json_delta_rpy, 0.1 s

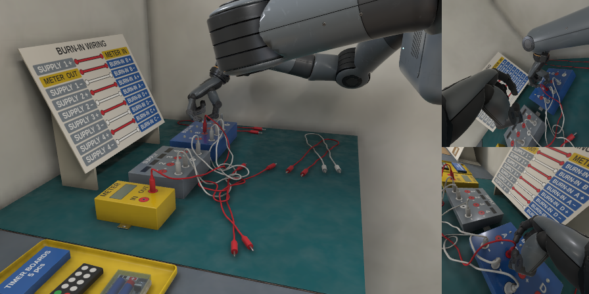R 617 -303 87, -12 20 -97, 87 49 -1, 5, tips 17 31 108, 25 60 109, 6 44 68, -13 42 60. L 496 -178 260, 26 -4 -96, -86 43 -25, 7, tips 17 -30 108, 25 -63 109, 6 -44 75, -13 -40 66. Base. Camera 252 762 424, 26 -90 -35, -96 -28 0

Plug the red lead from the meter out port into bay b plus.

{"right": {"position": {"x": -0.1, "y": -0.5, "z": -0.5}, "rotation": {"roll": -3.1, "pitch": -2.6, "yaw": 0.1}, "middle": {"middle_x": 0.0, "middle_y": 0.0, "middle_z": 2.3}, "ring": {"ring_x": 0.1, "ring_y": -0.2, "ring_z": 2.0}}, "left": {"grip": 0.08}}
